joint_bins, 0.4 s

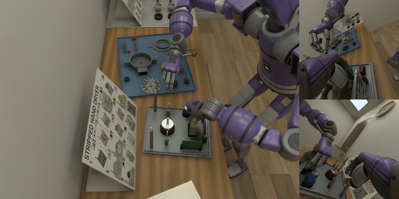R joints 93 75 -87 129 5 -12 68, 481 -121 132, 41 40 -82, 58 58 57, 12, tips 15 34 125, 24 60 125, 7 60 126, -10 40 66. L joints 95 42 -80 109 93 -57 -32, 425 27 54, -5 -2 -100, 2 100 -2, 16, tips 15 -30 124, 24 -62 125, 6 -60 125, -10 -43 56. Torso joints 393. Base. Camera 905 560 1027, -27 -57 -78, -90 44 -1

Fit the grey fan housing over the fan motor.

127 128 129 129 127 127 129 33 128 127 128 128 129 128 128 129 128 128 128 128 128 128 128 128 128 128 128 65 128 128 128 128 126 128 128 125 128 128 130 134 128 128 128 128
